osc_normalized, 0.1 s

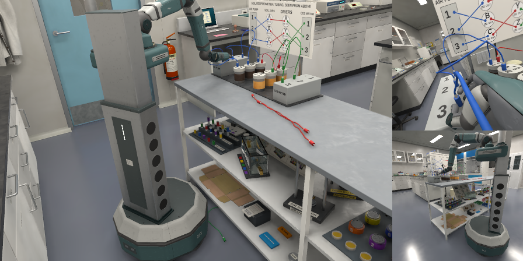R 741 -27 909, 71 50 -50, 59 -81 3, 15, tips 17 26 106, 18 68 108, 6 44 73. Base. Camera -1048 -1131 1437, 71 55 -44, 58 -81 -8

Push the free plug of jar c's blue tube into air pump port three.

[0.000, 0.000, -0.005, 0.002, 0.001, 0.003, 0.71, 0.000, 0.000, 0.000, 0.000, 0.000, 0.000, 0.000, 0.000, 0.000, 0.000, 0.000, 0.000]
